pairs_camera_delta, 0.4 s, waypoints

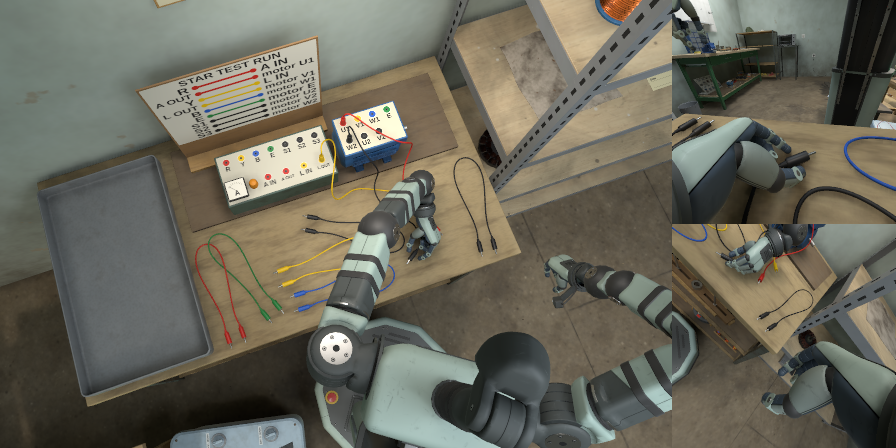R 531 141 1299, 8 54 84, -26 -80 54, 17, tips 13 19 104, 12 60 105, 6 36 62, -8 34 55. L 220 80 1459, -43 71 56, -79 -59 15, 13, tips 14 -21 104, 13 -57 105, 5 -36 62, -9 -34 56. Base. Camera 2268, 0 -24 -97

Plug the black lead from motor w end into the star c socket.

R: position x=+0 y=+0 z=+0 rotation rx=-0.4 ry=-0.5 rz=-0.5 thumb thumb_x=+0 thumb_y=+0 thumb_z=+0 index index_x=+0 index_y=+0 index_z=+0 middle middle_x=+0 middle_y=+0 middle_z=+0 ring ring_x=+0 ring_y=+1 ring_z=+0 | L: position x=+0 y=+1 z=+2 rotation rx=+0.0 ry=+0.0 rz=-0.1 grip=-8 thumb thumb_x=-1 thumb_y=-4 thumb_z=+0 index index_x=+0 index_y=+7 index_z=+0 middle middle_x=+0 middle_y=+0 middle_z=+0 ring ring_x=+0 ring_y=+0 ring_z=+0 | base forward=+0 left=+0 turn_left=+0.0
